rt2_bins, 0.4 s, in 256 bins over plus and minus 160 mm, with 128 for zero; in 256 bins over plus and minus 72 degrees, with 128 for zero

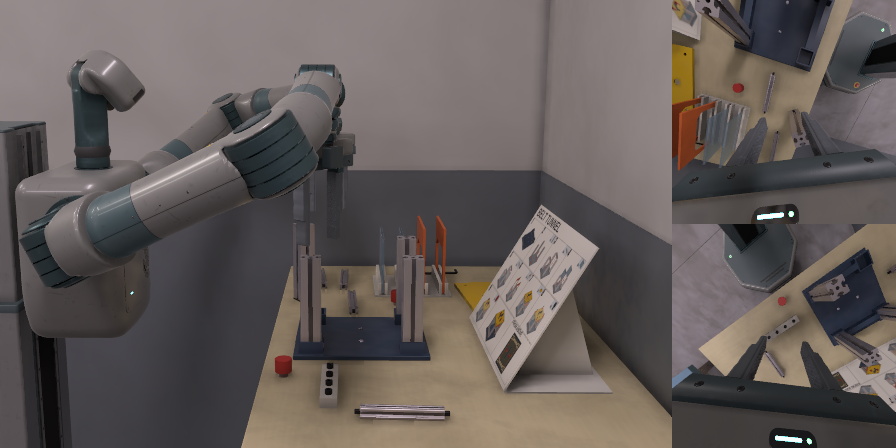R 473 -97 277, 0 0 -100, 68 73 0, 64. L 478 390 245, 1 0 -100, -91 -42 0, 64. Base. Camera 519 -1511 580, -1 98 -20, 100 1 0

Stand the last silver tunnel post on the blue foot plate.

0 128 128 128 128 128 128 128 99 154 114 128 128 137 128 128 128 128
